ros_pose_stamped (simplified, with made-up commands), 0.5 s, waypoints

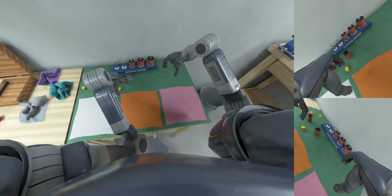R 506 -210 962, 0 0 -100, 87 49 0, 70, tips 15 4 125, 24 89 125, 6 89 125, -10 40 66, -22 39 59. L 449 108 923, -1 0 -100, -100 4 1, 69, tips 15 -5 124, 24 -88 126, 6 -89 125, -10 -40 66, -21 -39 60. Base. Head -8 61. Camera 98 -11 1394, 48 -7 -87, -14 -99 0
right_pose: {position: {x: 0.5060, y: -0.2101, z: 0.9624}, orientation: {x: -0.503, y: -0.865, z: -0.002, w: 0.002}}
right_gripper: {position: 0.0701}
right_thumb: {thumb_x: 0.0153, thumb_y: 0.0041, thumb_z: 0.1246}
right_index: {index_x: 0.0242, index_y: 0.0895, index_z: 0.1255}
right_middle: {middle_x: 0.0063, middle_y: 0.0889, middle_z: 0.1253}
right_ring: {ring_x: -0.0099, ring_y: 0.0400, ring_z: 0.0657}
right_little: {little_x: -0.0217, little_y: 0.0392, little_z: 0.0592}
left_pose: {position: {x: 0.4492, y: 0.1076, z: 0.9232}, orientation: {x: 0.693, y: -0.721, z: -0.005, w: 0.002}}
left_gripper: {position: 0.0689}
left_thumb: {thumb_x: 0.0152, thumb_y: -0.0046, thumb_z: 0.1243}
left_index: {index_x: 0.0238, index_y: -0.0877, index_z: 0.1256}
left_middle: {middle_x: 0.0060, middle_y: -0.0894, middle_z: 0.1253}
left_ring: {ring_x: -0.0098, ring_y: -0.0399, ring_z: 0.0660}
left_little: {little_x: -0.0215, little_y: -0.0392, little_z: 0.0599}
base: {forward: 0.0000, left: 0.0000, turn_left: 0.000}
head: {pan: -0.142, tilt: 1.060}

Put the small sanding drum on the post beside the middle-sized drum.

right_pose: {position: {x: 0.5059, y: -0.2102, z: 0.9622}, orientation: {x: -0.503, y: -0.865, z: -0.002, w: 0.002}}
right_gripper: {position: 0.0702}
right_thumb: {thumb_x: 0.0154, thumb_y: 0.0042, thumb_z: 0.1246}
right_index: {index_x: 0.0242, index_y: 0.0896, index_z: 0.1255}
right_ring: {ring_x: -0.0099, ring_y: 0.0402, ring_z: 0.0652}
right_little: {little_x: -0.0215, little_y: 0.0392, little_z: 0.0592}
left_pose: {position: {x: 0.5373, y: 0.0851, z: 0.9185}, orientation: {x: 0.656, y: -0.755, z: 0.001, w: 0.001}}
left_gripper: {position: 0.0521}
left_thumb: {thumb_x: 0.0152, thumb_y: -0.0123, thumb_z: 0.1243}
left_index: {index_x: 0.0237, index_y: -0.0830, index_z: 0.1256}
left_middle: {middle_x: 0.0060, middle_y: -0.0834, middle_z: 0.1253}
left_ring: {ring_x: -0.0098, ring_y: -0.0408, ring_z: 0.0660}
left_little: {little_x: -0.0205, little_y: -0.0391, little_z: 0.0599}
base: {forward: -0.0002, left: 0.0001, turn_left: 0.000}
